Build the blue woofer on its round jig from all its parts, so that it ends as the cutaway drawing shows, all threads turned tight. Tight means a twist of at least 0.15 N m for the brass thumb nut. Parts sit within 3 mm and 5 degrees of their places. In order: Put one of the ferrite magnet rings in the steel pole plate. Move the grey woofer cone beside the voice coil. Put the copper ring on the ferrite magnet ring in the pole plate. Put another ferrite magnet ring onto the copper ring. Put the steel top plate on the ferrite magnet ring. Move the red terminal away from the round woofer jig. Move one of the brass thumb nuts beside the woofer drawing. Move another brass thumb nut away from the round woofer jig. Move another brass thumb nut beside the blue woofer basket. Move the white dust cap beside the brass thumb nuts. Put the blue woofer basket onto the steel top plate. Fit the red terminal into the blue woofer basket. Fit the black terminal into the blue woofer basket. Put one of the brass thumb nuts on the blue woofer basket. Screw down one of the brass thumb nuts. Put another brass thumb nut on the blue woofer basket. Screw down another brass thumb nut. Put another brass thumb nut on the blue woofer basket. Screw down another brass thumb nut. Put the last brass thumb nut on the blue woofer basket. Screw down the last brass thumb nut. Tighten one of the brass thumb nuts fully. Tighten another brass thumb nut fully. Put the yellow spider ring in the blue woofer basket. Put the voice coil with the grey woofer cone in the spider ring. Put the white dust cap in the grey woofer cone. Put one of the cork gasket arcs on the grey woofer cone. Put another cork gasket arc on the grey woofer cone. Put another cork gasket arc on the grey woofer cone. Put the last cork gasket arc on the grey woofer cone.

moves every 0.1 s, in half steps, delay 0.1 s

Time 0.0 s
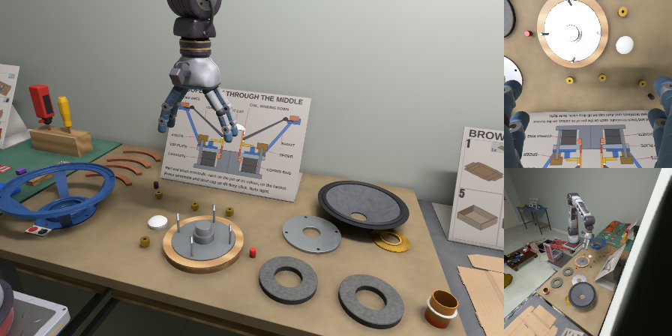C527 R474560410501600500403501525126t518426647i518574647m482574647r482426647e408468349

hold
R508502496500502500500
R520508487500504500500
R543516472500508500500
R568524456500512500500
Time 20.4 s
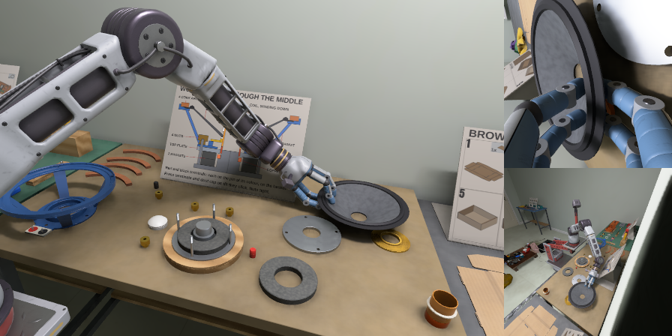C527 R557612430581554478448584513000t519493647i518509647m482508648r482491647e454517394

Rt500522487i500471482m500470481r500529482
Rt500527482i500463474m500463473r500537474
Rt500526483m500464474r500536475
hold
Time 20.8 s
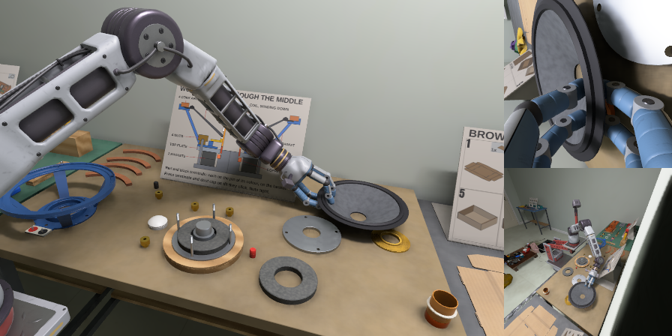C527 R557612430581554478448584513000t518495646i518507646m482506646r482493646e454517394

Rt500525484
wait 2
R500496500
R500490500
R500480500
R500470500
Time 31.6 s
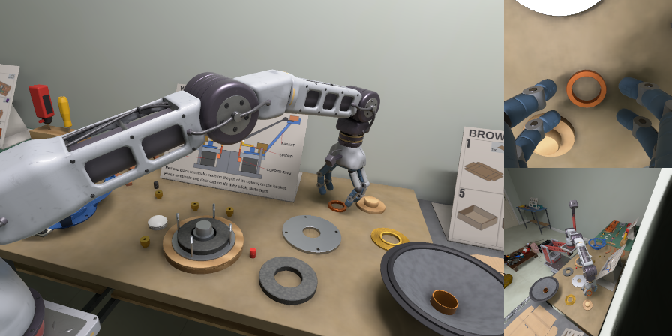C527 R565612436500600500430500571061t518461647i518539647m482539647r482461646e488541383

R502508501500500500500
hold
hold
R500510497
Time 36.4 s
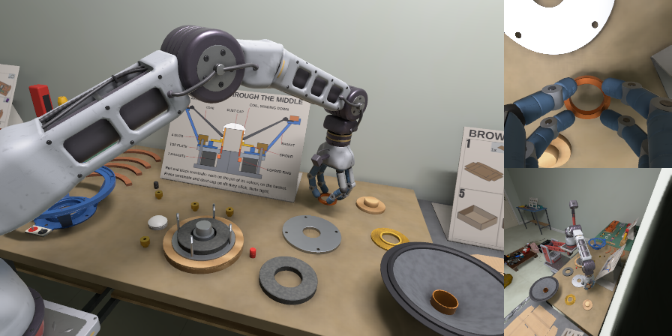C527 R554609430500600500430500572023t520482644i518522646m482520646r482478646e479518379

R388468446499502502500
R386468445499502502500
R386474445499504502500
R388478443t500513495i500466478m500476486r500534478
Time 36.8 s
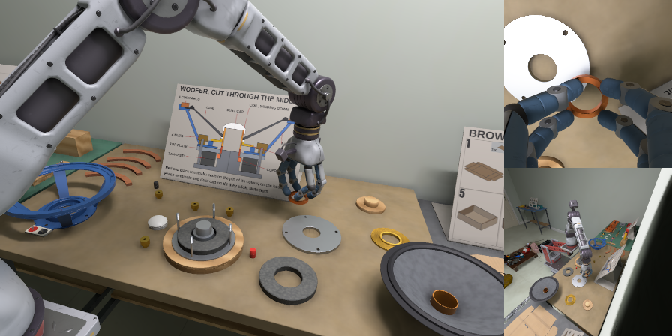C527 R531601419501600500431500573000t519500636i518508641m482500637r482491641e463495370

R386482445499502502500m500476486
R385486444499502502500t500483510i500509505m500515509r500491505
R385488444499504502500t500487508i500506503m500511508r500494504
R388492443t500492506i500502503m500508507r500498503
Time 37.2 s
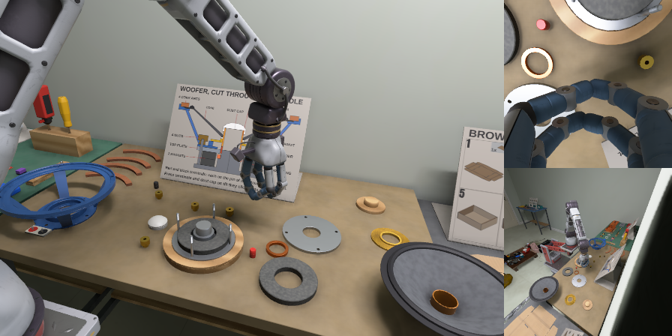C527 R508598407501600500433500574000t519497640i518508644m482501639r482491643e447480360

R391496446t500501502i500499502
R403506453499502502500t500504501i500497501m500497501r500503501
R423518463t500504500i500495500m500496500r500504500
R451528476t500505500i500495500m500495500r500505500
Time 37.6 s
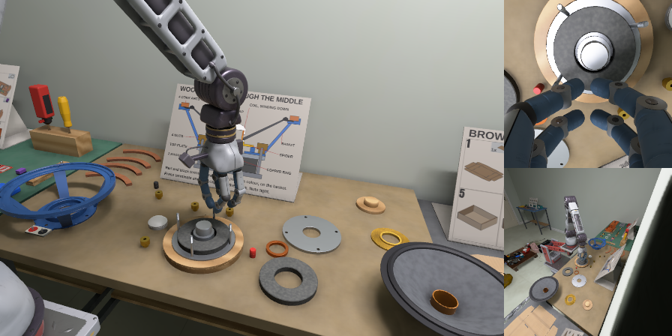C527 R485597395501600500434500575004t519490647i518510647m482509646r482489647e432471350

R477530488t500505500i500495500r500505500
R492524497t500503499i500497499m500498499r500504499
R498512499t500515492i500477487m500478488r500522488
Rt500527482i500461472m500462473r500538473
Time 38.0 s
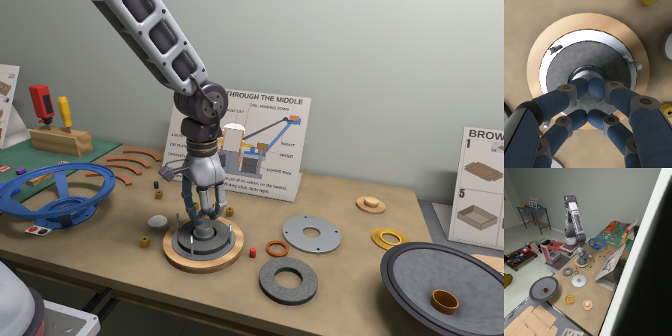C527 R479603392500600500434500575000t519494647i518507648m482506647r482492647e430471350

Rt500533476i500454461m500456462r500544463
Rt500532477i500455462m500457463
R502492501500502500500m500457464r500543465
R504476501500506500500
R516464502497520498500r500543464
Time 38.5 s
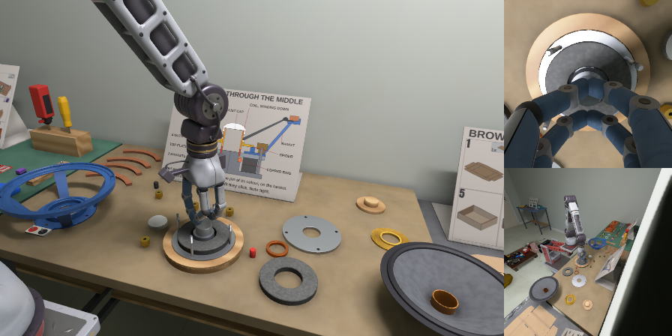C527 R479603392500600500435500576000t519496645i518505646m482503645r482494646e430471350

R534464505492544491500
R547472508489562484500
R555478506489572482500
R558484509491574478500
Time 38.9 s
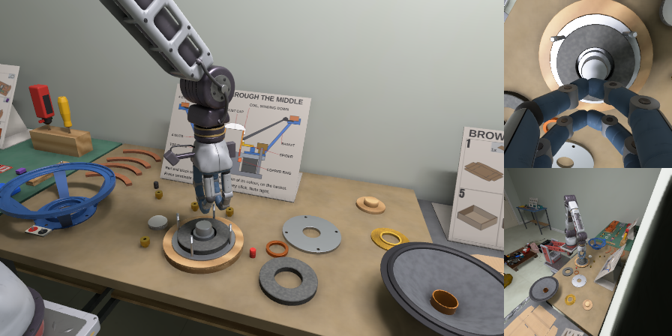C527 R485595393505600495458507591000t519496645i518505646m482503645r482494646e429470349

R558488509491576476500
R558490509493576472500
R558492509497574470500
R558494506498574469500
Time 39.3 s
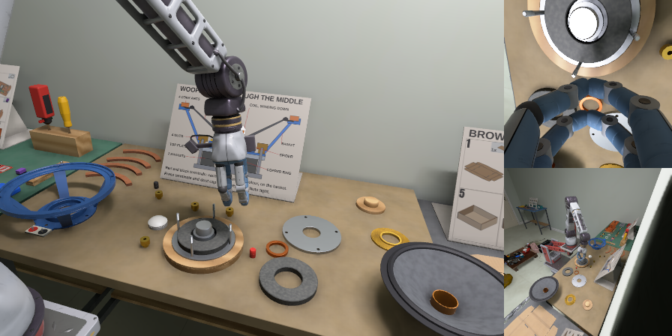C527 R498592394516597483513515598000t519496645i518505646m482503645r482494646e434473354

R560498507500572467500
R556508505501564468500
R550524497503552472500
R541544488504534481500
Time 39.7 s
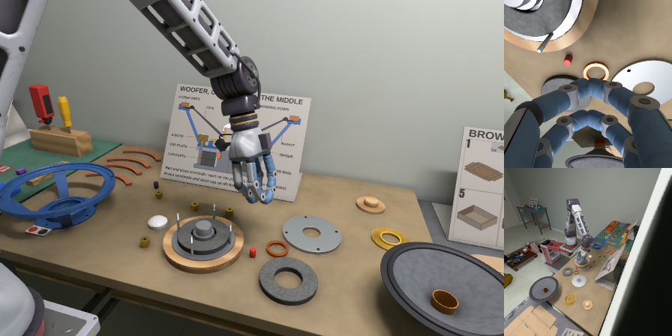C527 R510592395526593473561506579000t519496645i518505646m482503645r482494646e439477361

R530560480502516491500
R521562478
R515552484
R510532490
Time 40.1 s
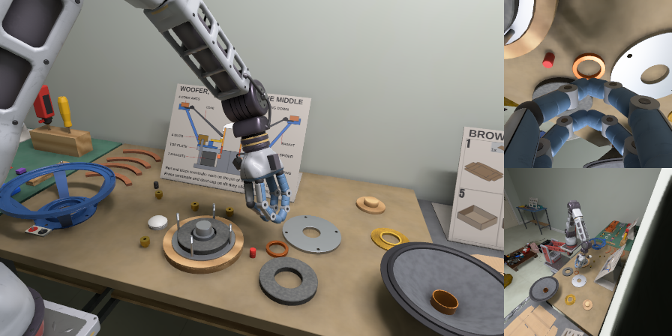C527 R517603392529591470573500568000t519496645i518505646m482503645r482494646e447482365

R505514494
hold
R500500500
hold
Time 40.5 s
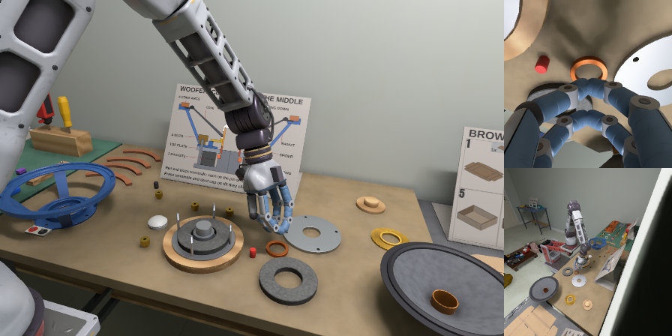C527 R519607390529591470573500569000t519496645i518505646m482503645r482494646e450484366

R501506498
R505518496
R509530494
R510536493500498500500
R509534492
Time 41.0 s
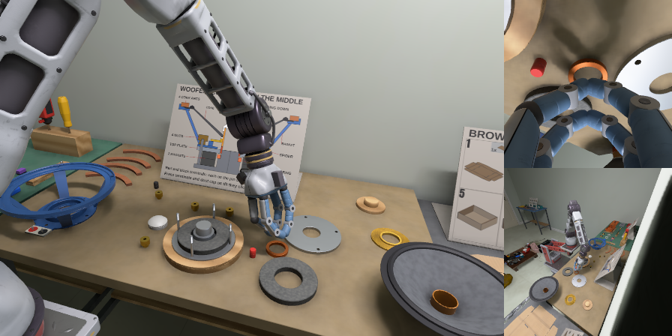C527 R520611390529591470573500569000t519496645i518505646m482503645r482494646e452485367

R506528495
R499520502
R491514508
R488508513
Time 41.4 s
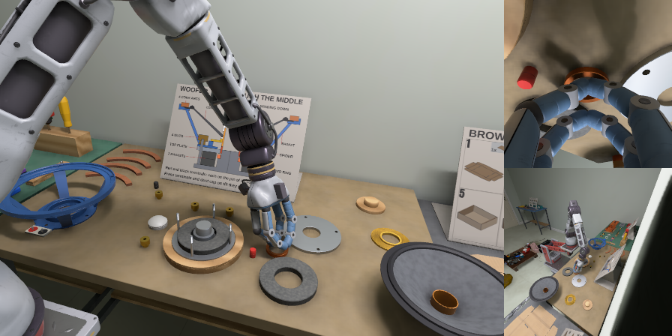C527 R521616389529591470572500569000t519496645i518505646m482503645r482494646e455488369

R484504518
R483502520i500456463
R480502520
R480502520
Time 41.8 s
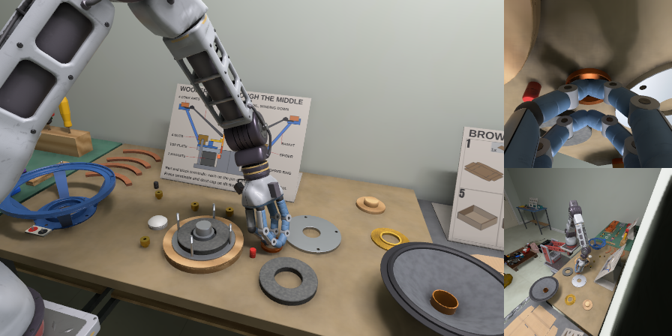C527 R518617392529591470572500569000t519496645i518505646m482503645r482494646e454488371

R480502520
R483500520
R483500520
R486492515
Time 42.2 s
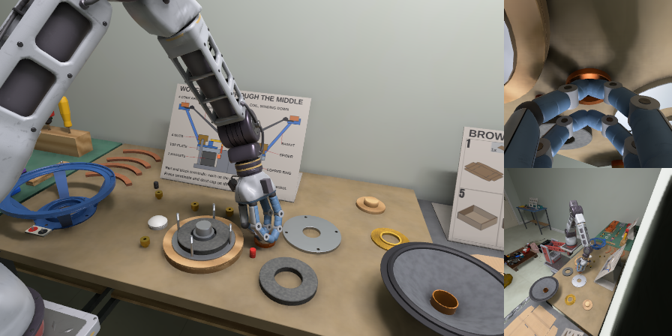C527 R514617396529591470572500569000t519496645i518505646m482503645r482494646e451488373

R496476505t499526483i500461471m500463472r500538472
R500456500t499521488i500468479m500470480r500531480
R496444505t500523486i500465477m500467478r500533478
R490436510t500526483i500462472m500464473r500537473
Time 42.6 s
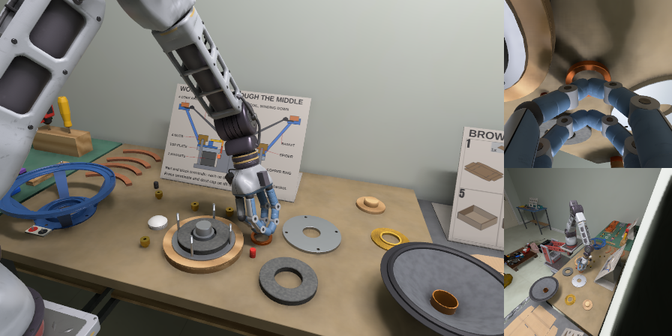C527 R512613398529591470572500569000t518496646i518505646m482503646r482494646e449486372

R490436513t500529480i500458467m500460468r500540469
R490440510t500531477i500455462m500457463r500543464
R493452510
R495470506t500531478
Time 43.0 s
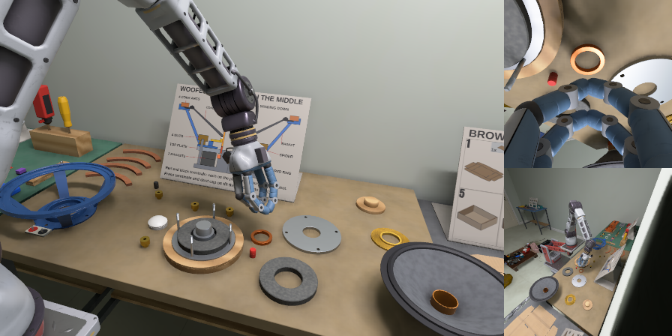C527 R510600400529591470572499569000t519496645i518505646m482503646r482494646e442481367

R498488503
Rm500458464
hold
hold
R501506498498488506500t499526482i500460469m500462470r500538471
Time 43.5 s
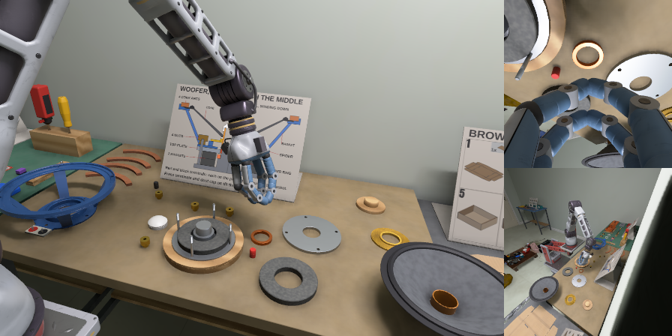C527 R509596401529591470572500569000t519496645i518505646m482503646r482494646e441480366

R502514497499474514500t500503495i500486489m500488490r500514490
R504522495500456523500t500476502i500520500m500522501r500480501
R504528495500442530500t500466501i500534501m500535501r500467501
R506532495503434532500t500471502
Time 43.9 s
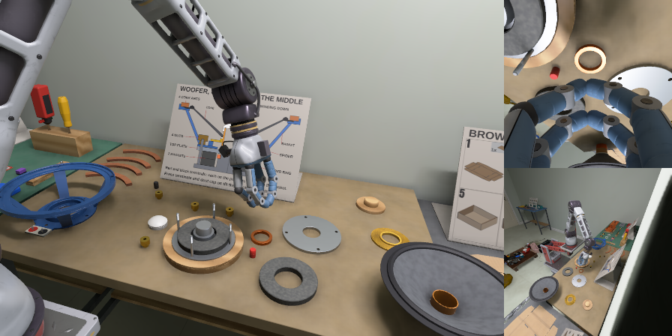C527 R510598400526593474559506581000t519490645i518505644m482506644r482493644e442480365

R506534495504432531500
R506532495507432528500
R505534496510430527500
R505532494512430524500
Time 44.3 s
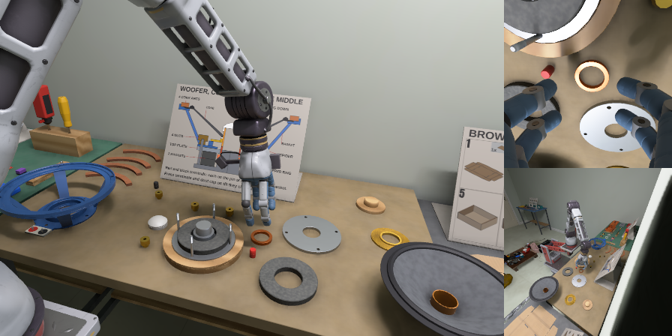C527 R511605400514598486512512598060t519462647i518538647m482538646r482462647e447482363

R505532494513432520500i500501500
R504526495511446516500
R504520498510462510500
R501512498
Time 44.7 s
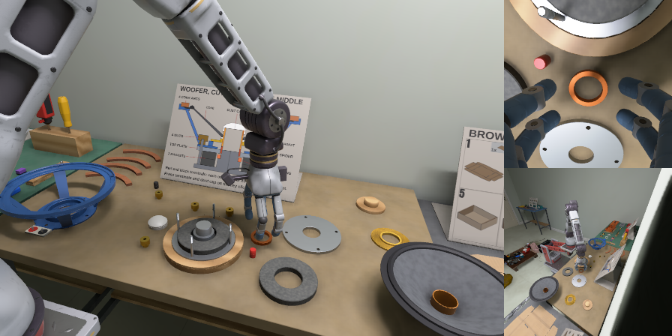C527 R511612399503600498466503594061t519461647i518539647m482538646r482461647e454484361

R501504498502494501500
R500500500
hold
hold
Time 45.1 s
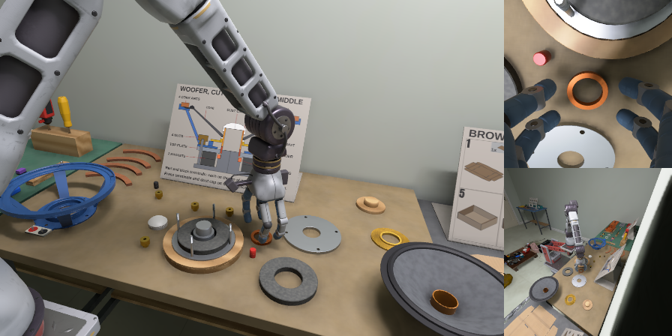C527 R511613399501600500458500591061t519461647i518539647m482538646r482461647e455485361

hold
R500514500
R500526500499500502500
R499530502
R500524503
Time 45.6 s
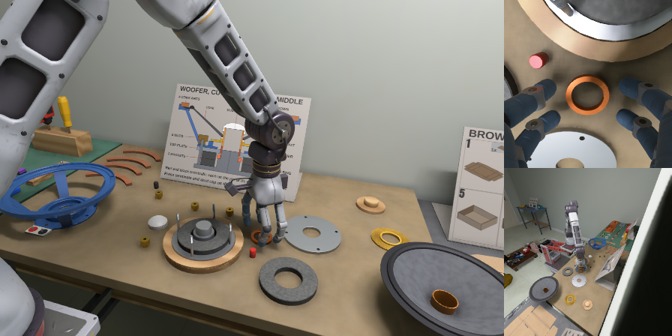C527 R511617399500600500458500591061t519461647i518539647m482538646r482461647e456486362

R500514500
hold
R500500500
hold
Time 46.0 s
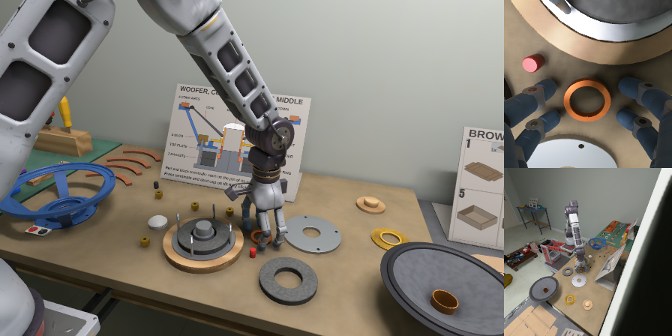C527 R511619399500600500458500591061t519461647i518539647m482538646r482461647e458488363

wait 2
Rt500503500i500496500m500497500r500503500
Rt500505500i500495500m500495500r500505500
Rt500505500i500495500r500505500
Rt500505500i500495500m500495500r500505500
Rt500505500i500495500m500495500r500505500
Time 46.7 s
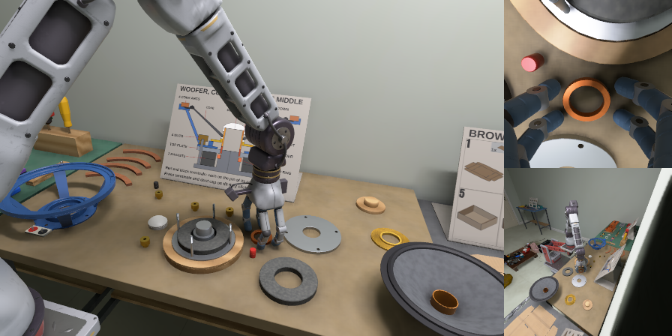C527 R511619399500600500458500591052t519466647i518534647m482534646r482466647e458488363

Rt500505500i500495500m500495500r500505500
Rt500505500i500495500m500495500r500505500
Rt500505500i500495500m500495500r500505500
Rt500505500i500495500m500495500r500505500
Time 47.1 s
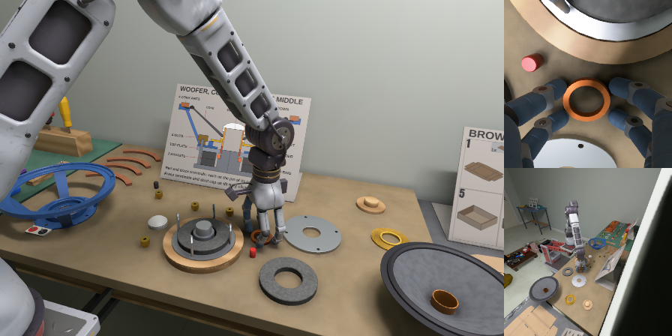C527 R511619399500600500458500591040t519472647i518528647m482529646r482471647e458488363

Rt500505500i500495500m500495500r500505500
Rt499500500i500498500m500500501r500501500
Rt500513495i500481493m500482494r500519493
Rt500526489i500463483m500463483r500537483
Rt500532484i500457476m500456475r500543476
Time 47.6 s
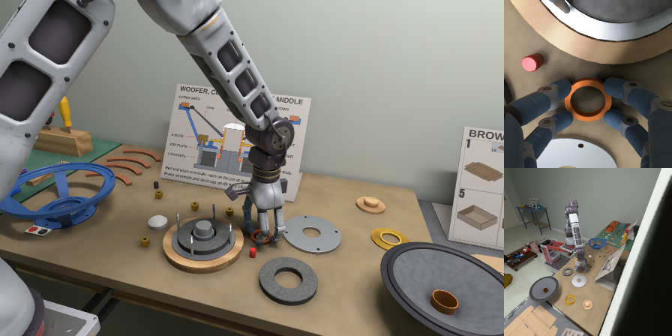C527 R511619399500600500458500591026t519480645i518522646m482522646r482477646e458488363

Rt499526487i500459477m500460477r500541477
Rt499526486i500458475m500459476r500542476
Rt499527486i500457475m500458475r500543475
Rt499528485i500456473m500457474r500544474
hold
Rm500456473r500545473
hold
R500498500
R500488500
R500476500
R500470500
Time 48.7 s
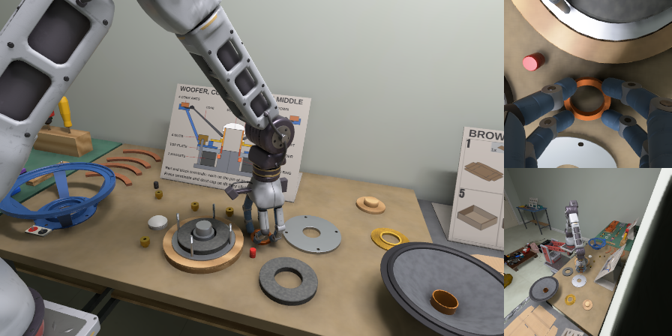C527 R511618399500600500458500591023t520482644i518521646m482522646r482477646e457487363

R500474500
hold
hold
hold
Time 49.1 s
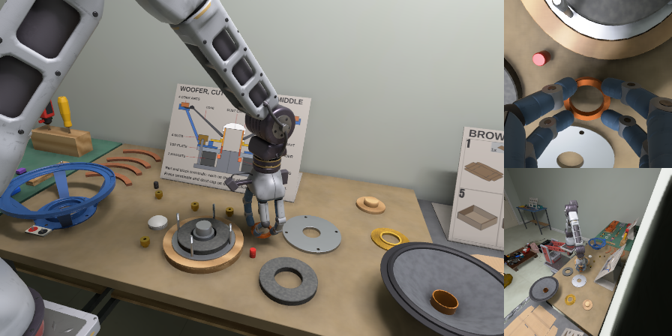C527 R511613399500600500458500591023t521482644i518521646m482521646r482477646e455485361

R496488499
R488472496
R475446494
R460432493
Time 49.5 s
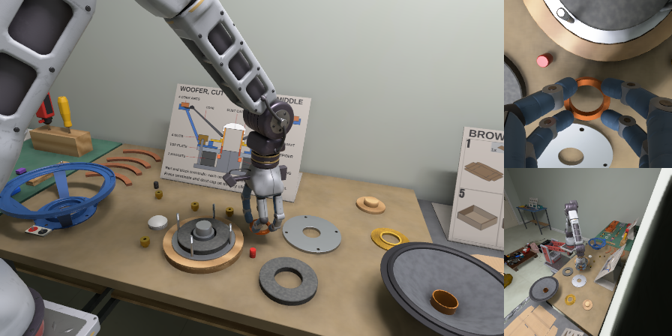C527 R510609399500600500458500591022t521483644i518521646m482521646r482476646e453483360

R443432490500498500500
R426450485
R408472479
R397492478
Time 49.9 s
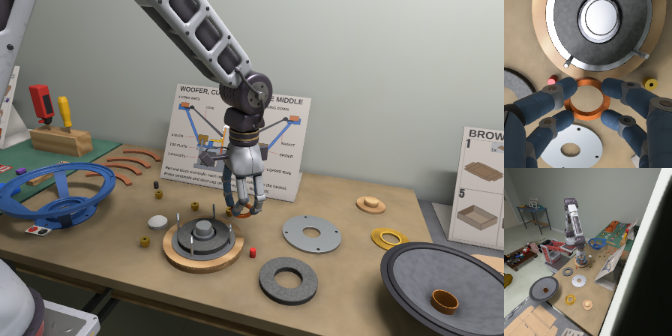C527 R497597396501600500458500591022t521483644i518521646m482521646r482476646e440475354

R407510481499498502500
R431522486
R462530491
R484528495
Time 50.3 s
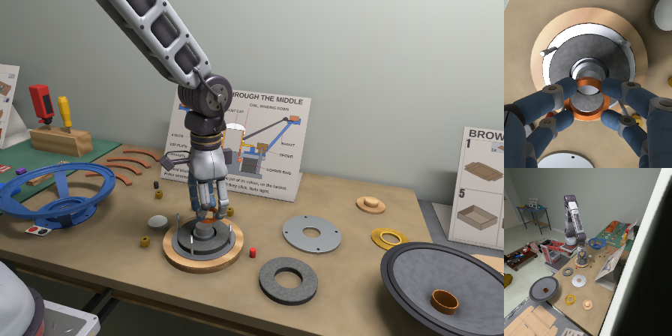C527 R480600392500600499457501590022t521483644i518521646m482521646r482476646e429470349

R497520498
R500506500
hold
hold
R502500501
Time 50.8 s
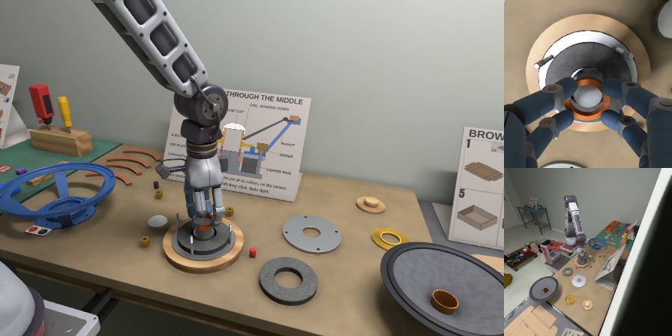C527 R479603392500600499457501590022t521483644i518521646m482521646r482476646e431471350

R500504503
R499508502
R499510502
R500512500
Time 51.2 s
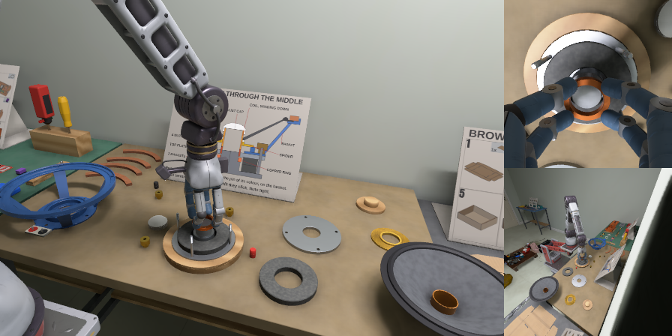C527 R479604392500600499457501590022t521483644i518521646m482521646r482476646e431471351

R500516500
R500520500
R500520500
R500516500
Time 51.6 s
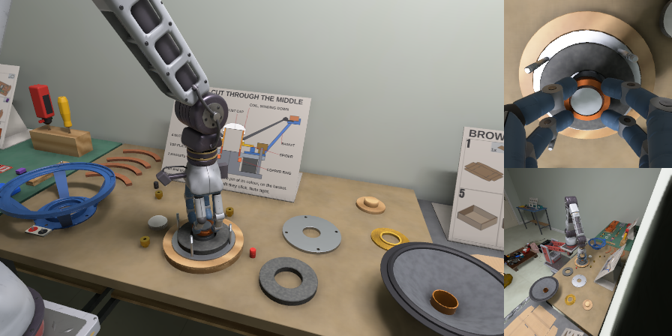C527 R479608392500600499457501590022t521483644i518521646m482521646r482476646e433472353

R500514500
hold
hold
Rm500457474
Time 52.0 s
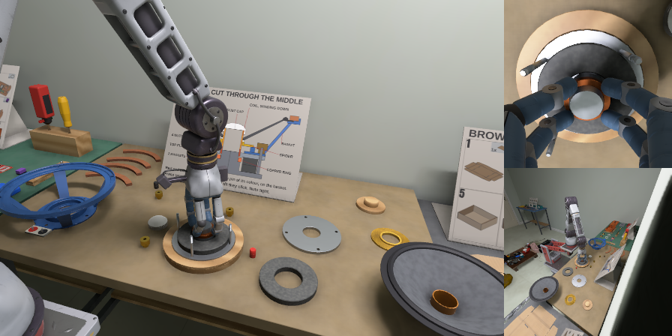C527 R479609392500600499457501590022t521483644i518521646m482521646r482477646e434473354

Rt498518492i500468484m500468484r500535483
Rt498498500i500493497m500493497r500510497
Rt498484503i500512501m500512501r500490501
Rt498480503i500516501m500516501r500487501
Rt498480502i500518501m500518501r500485501
Rt499492500i500509500m500509500
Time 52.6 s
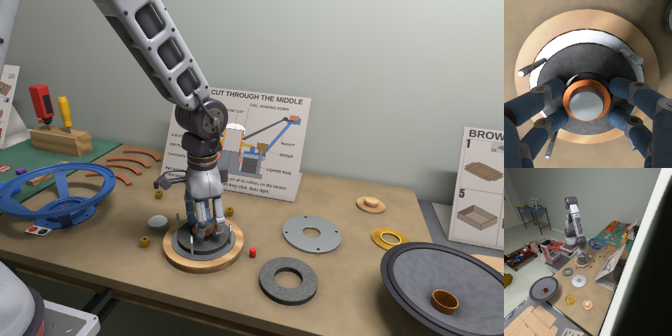C527 R479610392500600499457501590050t519466647i518532647m482532647r482468647e435473354

Rt500500499i500502500m500502500r500498500
R500498500t500503500m500499500
R500490500
R500478500i500499500m500499500
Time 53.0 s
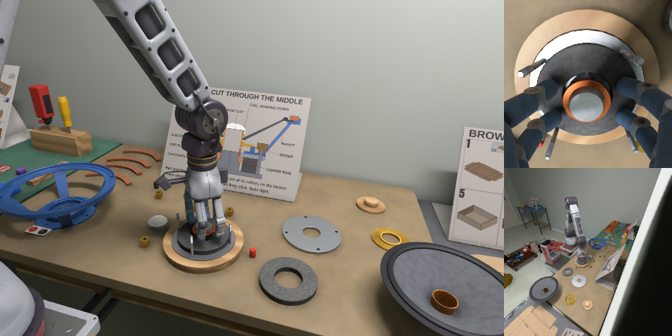C527 R478610392500600499457501590057t518463647i518537646m482537646r482463647e435473354

R500458500
R500446500
R500450500
R502466501
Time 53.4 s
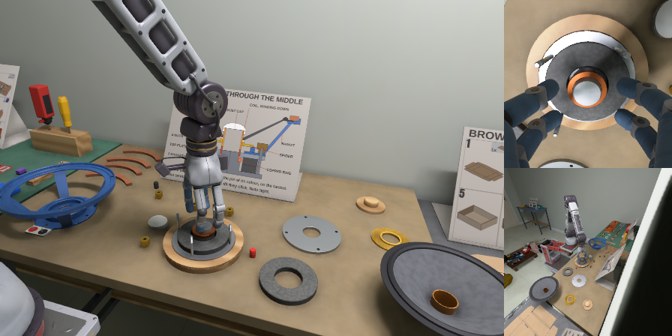C527 R478601392500600500457500590056t518464647i518536646m482537646r482463647e430471350

R500482500
R500494500
hold
hold
hold
